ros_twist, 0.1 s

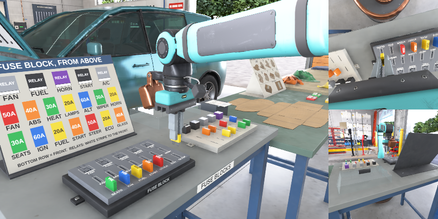R 432 -168 99, 0 -1 -100, 18 98 -1, 8. Camera 123 389 354, 51 -81 -28, -85 -53 1

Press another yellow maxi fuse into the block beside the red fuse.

twist: {linear: {x: 0.008, y: 0.042, z: -0.057}, angular: {x: 0.00, y: 0.00, z: 0.00}}
gripper: {position: 0.000}
